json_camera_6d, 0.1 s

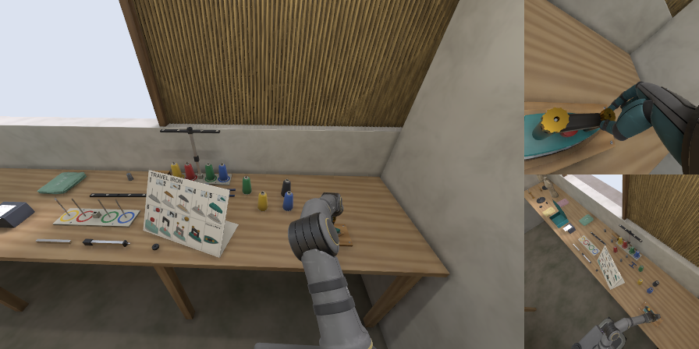R 311 197 875, 0 80 60, 72 -42 55, 7, tips 11 28 103, 13 59 104, 5 38 53. Base. Camera 1575, 0 -80 -59
{"arm": {"position": [0.311, 0.197, 0.875], "rotation": [-0.692, -0.429, 0.580, 0.722, -0.415, 0.554], "gripper": 0.007, "thumb": [0.011, 0.028, 0.103], "index": [0.013, 0.059, 0.104], "middle": [0.005, 0.038, 0.053]}, "base": [0.000, 0.000, 0.000]}

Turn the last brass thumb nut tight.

{"arm": {"position": [0.311, 0.196, 0.874], "rotation": [-0.683, -0.434, 0.587, 0.730, -0.411, 0.546], "gripper": 0.000, "thumb": [0.024, 0.070, 0.072], "index": [0.026, 0.011, 0.070], "middle": [0.005, 0.038, 0.054]}, "base": [0.000, 0.000, 0.000]}
